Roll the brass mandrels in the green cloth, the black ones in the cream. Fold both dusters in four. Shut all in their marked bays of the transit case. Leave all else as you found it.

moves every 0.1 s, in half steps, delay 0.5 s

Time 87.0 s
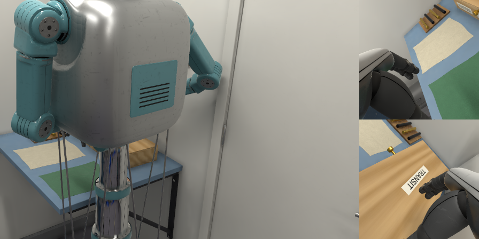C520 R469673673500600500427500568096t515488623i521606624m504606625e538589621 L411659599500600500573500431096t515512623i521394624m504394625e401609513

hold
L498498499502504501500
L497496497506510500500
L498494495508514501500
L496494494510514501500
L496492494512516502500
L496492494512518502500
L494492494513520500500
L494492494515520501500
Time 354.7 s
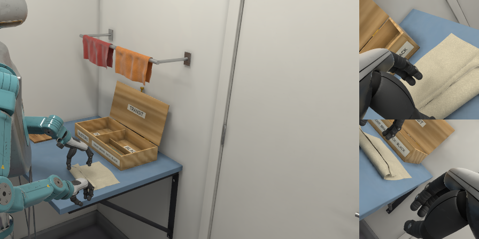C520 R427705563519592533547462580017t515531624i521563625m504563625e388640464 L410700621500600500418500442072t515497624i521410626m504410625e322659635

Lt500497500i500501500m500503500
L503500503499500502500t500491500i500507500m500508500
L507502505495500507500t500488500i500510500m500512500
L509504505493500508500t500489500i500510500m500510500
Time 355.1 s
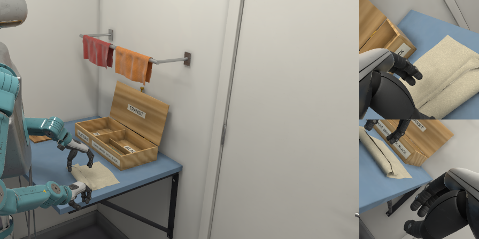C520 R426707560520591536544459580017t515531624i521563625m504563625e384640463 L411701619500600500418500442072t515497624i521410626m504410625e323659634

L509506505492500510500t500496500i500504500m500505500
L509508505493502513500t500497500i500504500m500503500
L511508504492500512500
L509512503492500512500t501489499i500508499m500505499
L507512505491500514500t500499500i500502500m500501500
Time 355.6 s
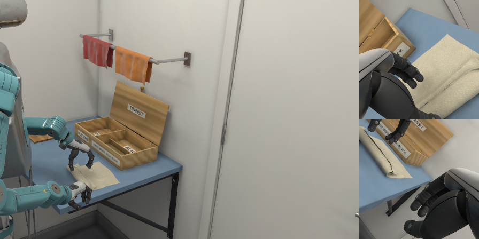C520 R426707560520591536544459580017t515531624i521563625m504563625e384640463 L412701619497600498418496442055t515489624i521417626m504419625e325659634

L505514504491500514500i500499500m500499500
L505514504492500512500i500497500
L503516503
L500516500497500501500e504498506
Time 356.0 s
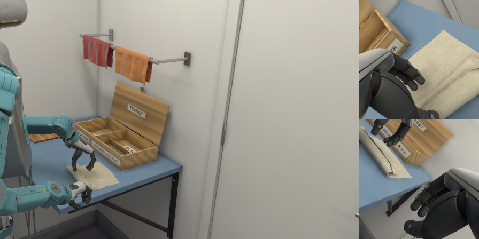C520 R426707560520591536544459580017t515531624i521563625m504563625e384640463 L414703620488599492419486443047t515484624i521422626m504423625e329658634

L498516499
L500516500500500500500
hold
hold
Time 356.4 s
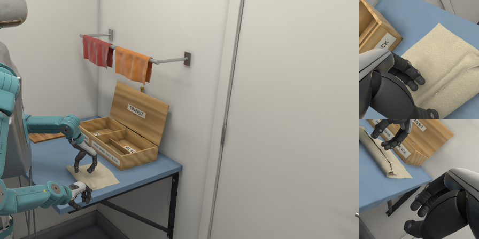C520 R426707560520591536544459580017t515531624i521563625m504563625e384640463 L414706621479597486421475445045t515483624i521423625m504423625e334658634

hold
hold
hold
L500502500
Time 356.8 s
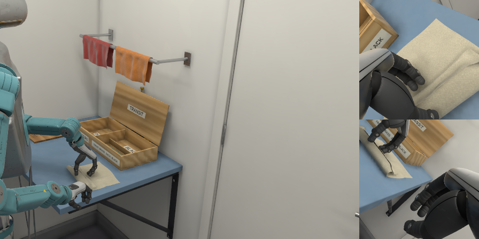C520 R426707560520591536544459580017t515531624i521563625m504563625e384640463 L414709621479597485421474445046t515484624i521423625m504423625e334658634

hold
L500502500
L500502500
hold
L500502500
hold
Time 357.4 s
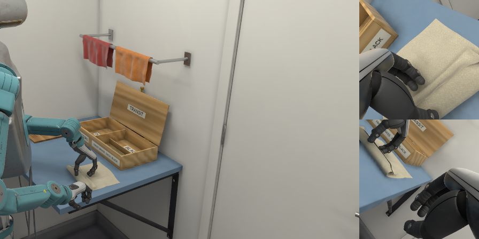C520 R426707560520591536544459580017t515531624i521563625m504563625e384640463 L414709621479597485421474445046t515484624i521423625m504423625e334658634

L500502500
hold
hold
hold
hold
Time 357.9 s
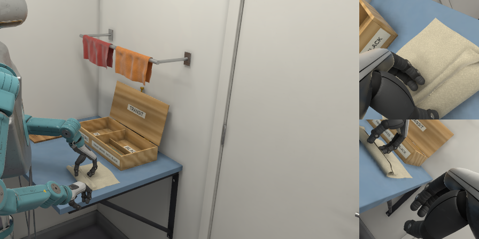C520 R426707560520591536544459580017t515531624i521563625m504563625e384640463 L414710621479597485421474445046t515484624i521423625m504423625e334658634

hold
hold
hold
L500500500501500498500
L498500499504500495500
L498500499504500495500
L498500499504500495500
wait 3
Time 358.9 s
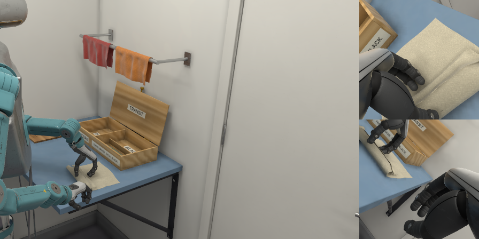C520 R426707560520591536544459580017t515531624i521563625m504563625e384640463 L414710621480597486420475445046t515484624i521423625m504423625e334658634

hold
hold
hold
hold
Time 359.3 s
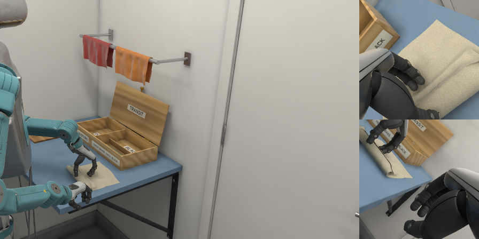C520 R426707560520591536544459580017t515531624i521563625m504563625e384640463 L414710621483598488420479444046t515484624i521423625m504423625e332658634

hold
hold
Lt500499500
hold
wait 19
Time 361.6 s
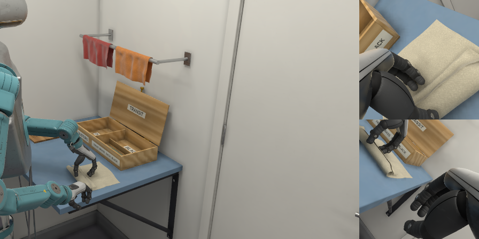C520 R426707560520591536544459580017t515531624i521563625m504563625e384640463 L414710621483598488420479444046t515484624i521423625m504423625e332658634

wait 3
L500502500501500498500
L500502500501500496500
hold
L500504500
Lt501500499
hold
hold
L502502501t500494500i500506500m500506500
L504500501499500504500t500488501i500512500m500512500
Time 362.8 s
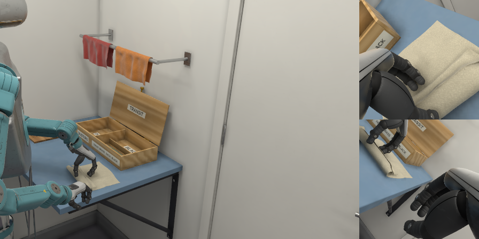C520 R426706560520591536544459580017t515531624i521563625m504563625e384640463 L414710621484598489419480444046t515484624i521423625m504423625e332658634

L505500504496500505500i500512500m500512500
L507502505496500505500t500489500i500505500m500505500
L506504506495500507500t501499500i500501500
L506506506495500507500t502488497i500507498m500504499
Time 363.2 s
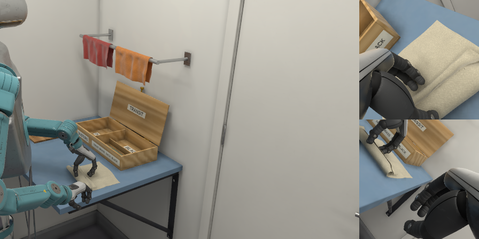C520 R426707560520591536544459580017t515531624i521563625m504563625e384640463 L414710621484598489419480444046t515484623i521423625m504423625e332658634

L506506506496500505500t503476493i499516495m500509497
L506504506498500506500t504462486i499524491m501513495
L504506506498500506500t504467487m501511496
L505506504496500505500t503480492i499513495
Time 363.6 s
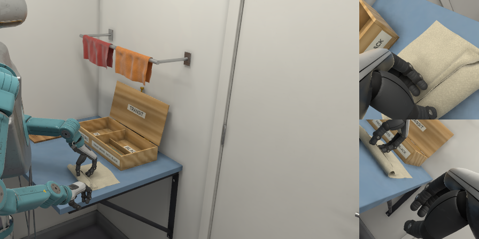C520 R426706560520591536544459580017t515531624i521563625m504563625e384640463 L415710621480597486420476445029t514478625i521434625m504434625e334658634

L501508503t502489496i499509497m500503500
L499508502499498502500t501495499i499505499m500501501
Lt500501501i500502500m500499502
Lt500508503i500497502m499497503
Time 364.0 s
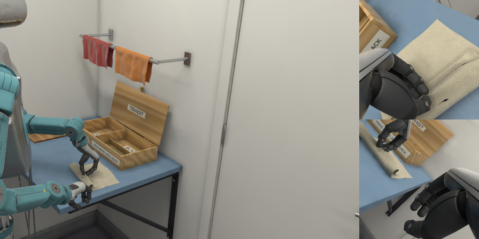C520 R426706560520591536544459580017t515531624i521563625m504563625e384640463 L417710622476596483421471446000t516459620i521446622m504443622e337657635

Lt500509503
hold
Lt500505502
hold
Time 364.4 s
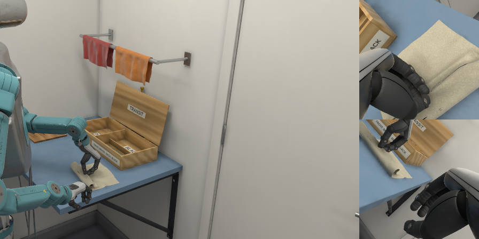C520 R426707560520591536544459580017t515531624i521563625m504563625e384640463 L417709623474595482422468446000t516459621i521446623m505445622e339656635

hold
hold
hold
L498498499
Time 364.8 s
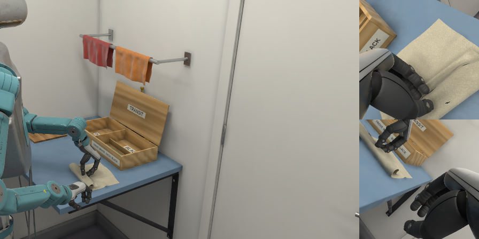C520 R426707560520591536544459580017t515531624i521563625m504563625e384640463 L417710623474595482422468446010t515468623i521443625m504442625e339656635

L500492500
L502486501
L501484503
Lt500501500i500493500m500494500
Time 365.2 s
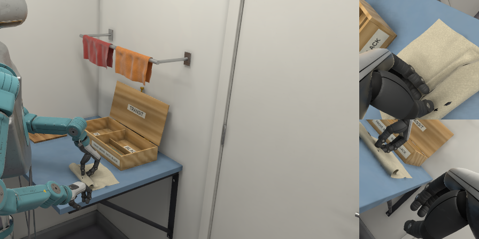C520 R426707560520591536544459580017t515531624i521563625m504563625e384640463 L417710623474595482422468446010t515468624i521443625m504442625e339656635

hold
hold
Li500498501
L500500500t500501500i500499500m500499500
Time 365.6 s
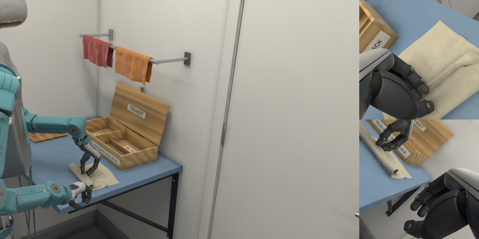C520 R426706560520591536544459580017t515531624i521563625m504563625e384640463 L417708623474595482422468446011t515469624i521443625m504442625e339656635

L498498499501500498500t500507500i500494500m500493500
L498494499503500497500t500513500i500488500m500488500e494500511
L497492497504500495500t500517500i500483500m500483500e494498517
L497492497505500493500t500519500i500482500m500482500e492498516
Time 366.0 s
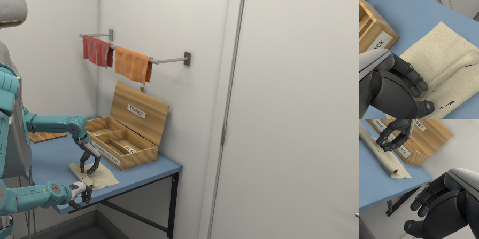C520 R426707560520591536544459580017t515531624i521563625m504563625e384640463 L417707623474595482422468445018t515470624i521436625m504436625e339656635

L497492497505500491500t500517500i500483500m500483500e488500511
L495492496505500491500t500512500
L494494498505500491500
L496496499507500492500
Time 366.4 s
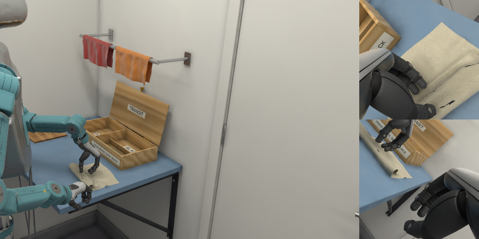C520 R426707560520591536544459580017t515531624i521563625m504563625e385640463 L417707623476595483422470445034t515478624i521428625m504428625e338656636

L497496497507500492500
L499498497505500491500
L498500499505500491500
L498502499507500492500
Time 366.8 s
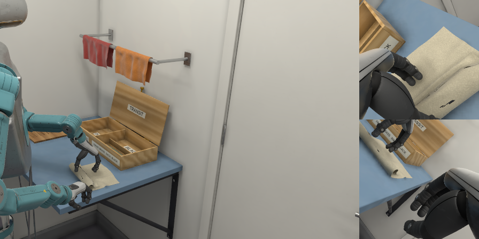C520 R426707560520591536544459580017t515531624i521563625m504563625e385640463 L416705622482597487420478444072t515496625i521410625m504409625e336656638

L498502499508502490500
L498502499506500489500
L498504499505500491500
L499506497505500493500
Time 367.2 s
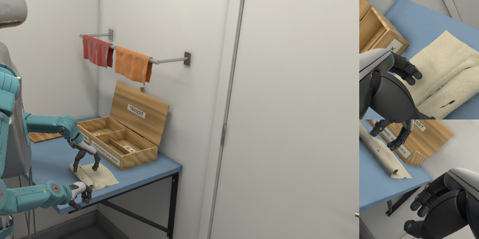C520 R426707560520591536544459580017t515531624i521563625m504563625e385640463 L416704622488599491419486443074t515498624i521409625m504409625e333657638

L498506499505500493500
L498506499504500495500
L500504500503500497500
hold
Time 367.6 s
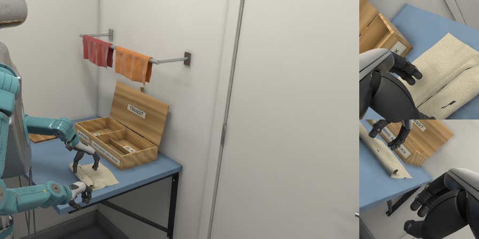C520 R426707560520591536544459580017t515531624i521563625m504563625e385640463 L416705622495600496418494443074t515498624i521409625m504409625e330657638

hold
L498506499
L497514497
L497520497
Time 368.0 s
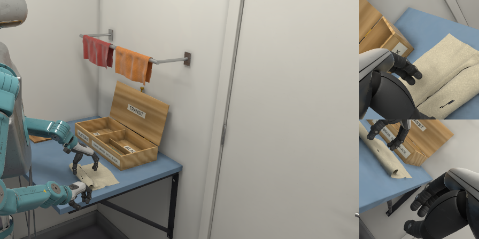C520 R426707560520591536544459580017t515531624i521563625m504563625e385640463 L416706622499600500418499443074t515498624i521409625m504409625e328658638

L497520497
L496518499
L496516499
hold
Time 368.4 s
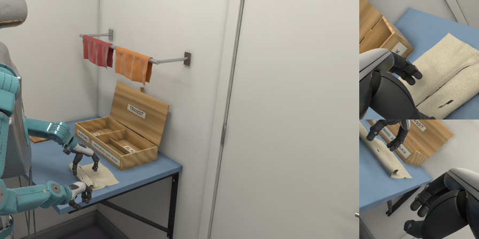C520 R426707560520591536544459580017t515531624i521563625m504563625e384640463 L416707622500600500418500443074t515498624i521409625m504409625e328658637

hold
hold
Lt500495500i500505500m501505500
L498500499
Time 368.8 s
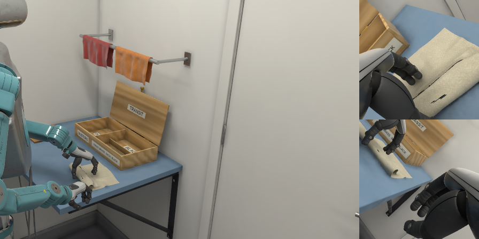C520 R426707560520591536544459580017t515531624i521563625m504563625e385640463 L415711621500600500418500443074t515498624i521409625m504409625e327658636

L499500497t500495500i500505500m500505500
L499500497t500495500i500505500m500505500
L497500497t500496500i500505500m500505500
Lt500496500i500505500m500505500
L496502499t500496500i500505500m500505500
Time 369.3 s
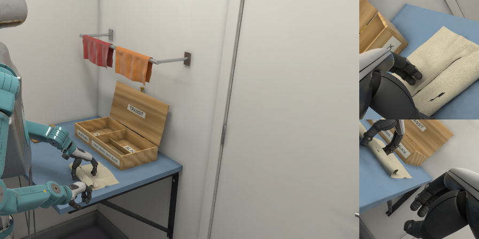C520 R426707560520591536544459580017t515531624i521563625m504563625e385640463 L415712621500600500418500443070t515496624i521411625m504411625e327658636

Lt500496500i500505500m500505500
L498500499t500496500i500505500m500505500
L498500499t500496500i500505500m500505500
L498500499t500496500i500505500m500505500
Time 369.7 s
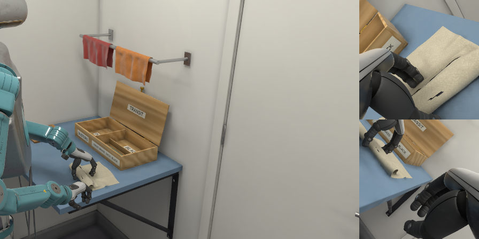C520 R426707560520591536544459580017t515531624i521563625m504563625e384640463 L414712621500600500418500443058t515491624i521417625m504417625e326658636

L499500497t500496500i500505500m500505500
Lt500496500i500505500m500505500
Lt500496500i500505500m500505500
Lt500496500i500505500m500505500
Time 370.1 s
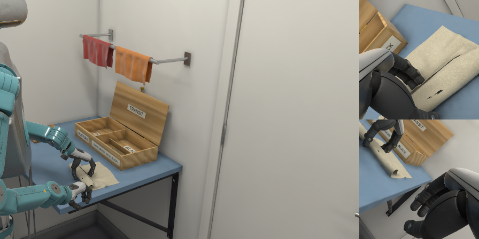C520 R426707560520591536544459580017t515531624i521563625m504563625e384640463 L414712621500600500418500443048t515486624i521423625m504423625e326658636

Lt500495500i500505500m500505500
Lt500495500i500506500m500505500
Lt500499500i500507500m500506500
Li500508499m500507499
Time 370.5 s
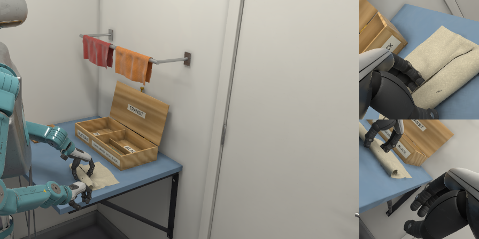C520 R426707560520591536544459580017t515531624i521563625m504563625e384640463 L414712620500600500418500443039t515482624i521428625m504428625e326658636

Lt500496499i500504499m500502499
Lt500491499i499506498m500503498
Lt501486498i499508498m500503498
Lt501484497i499510497m500505498
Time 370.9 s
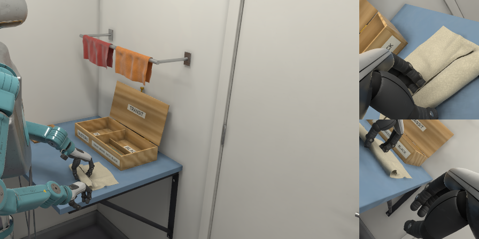C520 R426707560520591536544459580017t515531624i521563625m504563625e384640463 L414712620500600500418500443035t515481625i521431626m504430626e326658636

hold
hold
hold
Lt501485498
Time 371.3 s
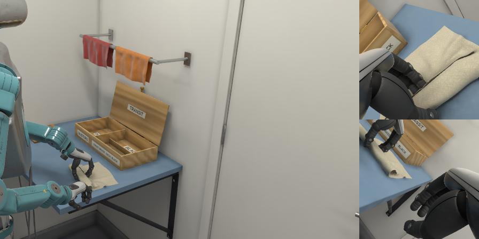C520 R426707560520591536544459580017t515531624i521563625m504563625e384640463 L414712620500600500418500443035t515482625i521433626m504432626e326658636

hold
hold
hold
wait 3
L496502499500496500500
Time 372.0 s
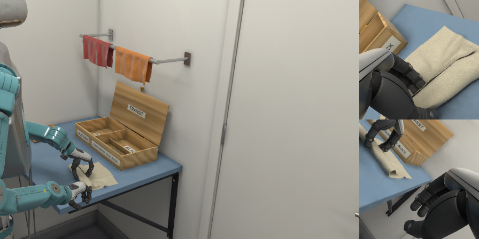C520 R426707560520591536544459580017t515531624i521563625m504563625e384640463 L414712620500600500418500443034t515482625i521433626m504432625e326658636

L491502495500494500500
L485502488500492500500
L483502488500490500500
L482500485500490500500
L482500485500490500500e491502488
L480500484500488500500e491502488
L480500484500488500500
L478502484500488500500
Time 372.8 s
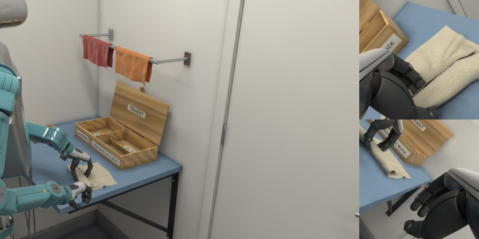C520 R426707560520591536544459580017t515531624i521563625m504563625e385640463 L412712619500600500420500440034t515481625i521433626m504432625e325659634

L478502484500488500500
L480502484500488500500
L480500484500488500500
L480500484499488502500
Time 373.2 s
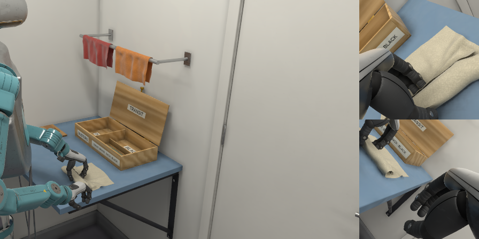C520 R426707560520591536544459580017t515531624i521563625m504563625e384640463 L408711616500600500425500433034t515481625i521433626m504432625e323659631

L484502486499490502500
L487502489500492500500
L487502489500492500500
L490502492
